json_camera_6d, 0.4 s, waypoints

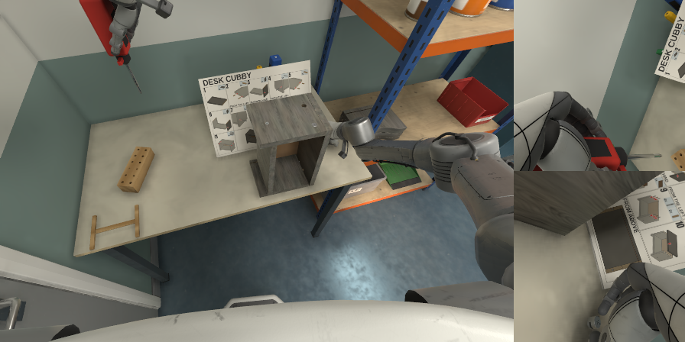R 294 -127 1002, 26 24 94, -78 -52 35, 12, tips 16 31 122, 18 71 124, 7 47 80, -10 44 71. L -292 -275 507, -53 50 68, 4 82 -57, 35, tips 14 -24 134, 23 -76 136, 6 -76 135, -11 -75 131. Base. Head -5 56. Camera 1572, 0 -56 -83
{"right": {"position": [0.294, -0.127, 1.002], "rotation": [-0.567, 0.822, -0.049, -0.781, -0.518, 0.349], "gripper": 0.012, "thumb": [0.016, 0.031, 0.122], "index": [0.018, 0.071, 0.124], "middle": [0.007, 0.047, 0.080], "ring": [-0.010, 0.044, 0.071]}, "left": {"position": [-0.292, -0.275, 0.507], "rotation": [0.847, 0.278, 0.454, 0.040, 0.817, -0.575], "gripper": 0.035, "thumb": [0.014, -0.024, 0.134], "index": [0.023, -0.076, 0.136], "middle": [0.006, -0.076, 0.135], "ring": [-0.011, -0.075, 0.131]}, "base": [0.000, 0.000, 0.000], "head": [-0.089, 0.976]}

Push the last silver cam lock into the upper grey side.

{"right": {"position": [0.294, -0.126, 1.005], "rotation": [-0.560, 0.827, -0.040, -0.786, -0.516, 0.340], "gripper": 0.012, "thumb": [0.016, 0.030, 0.122], "index": [0.018, 0.070, 0.123], "middle": [0.007, 0.047, 0.080], "ring": [-0.011, 0.044, 0.071]}, "left": {"position": [-0.291, -0.276, 0.507], "rotation": [0.847, 0.278, 0.454, 0.040, 0.818, -0.574], "gripper": 0.020, "thumb": [0.026, -0.075, 0.110], "index": [0.022, -0.046, 0.125], "middle": [0.006, -0.060, 0.128], "ring": [-0.012, -0.067, 0.129]}, "base": [0.000, 0.000, 0.000], "head": [-0.088, 0.976]}
